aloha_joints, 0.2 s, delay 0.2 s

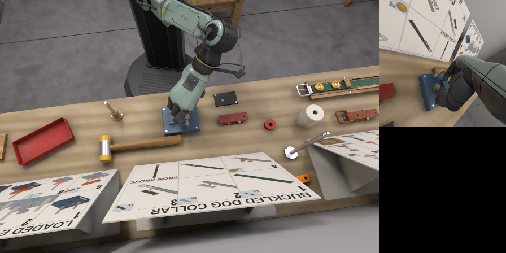R joints -49 12 97 -46 -97 63, 519 271 51, 10 -16 -98, 88 -44 16, 11, tips 22 35 128, 24 78 130, 8 52 89, -13 49 79. Torso joints 710. Base. Camera 793 344 708, -33 -7 -94, -17 98 -1
[-0.856, 0.208, 1.692, -0.806, -1.697, 1.103, 0.09, 0.022, 0.035, 0.128, 0.024, 0.078, 0.130, 0.008, 0.052, 0.089, -0.013, 0.049, 0.079, 0.710, 0.000, 0.000, 0.000]

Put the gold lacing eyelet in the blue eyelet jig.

[-1.000, 0.269, 1.641, -0.811, -1.831, 1.255, 0.04, 0.022, 0.039, 0.129, 0.024, 0.074, 0.131, 0.008, 0.052, 0.090, -0.013, 0.049, 0.080, 0.710, 0.000, 0.000, 0.000]
